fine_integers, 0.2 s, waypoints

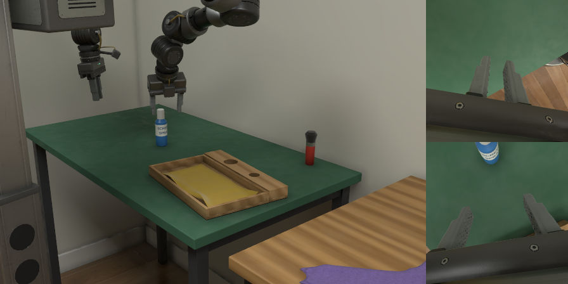R 464 10 158, 24 31 -92, 83 -56 3, 71. L 397 268 174, 6 -7 -100, -86 -52 -2, 20. Base. Camera -605 -1078 553, 73 61 -32, 64 -77 -1
46359,1036,15804,-25882,-13789,-5480,7116,39700,26806,17424,27070,-15266,1370,1971,0,0,0

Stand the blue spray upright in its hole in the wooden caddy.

48946,5038,15623,-25668,-13242,-5853,7116,40228,29336,17701,27437,-14464,1201,1971,4,0,-3
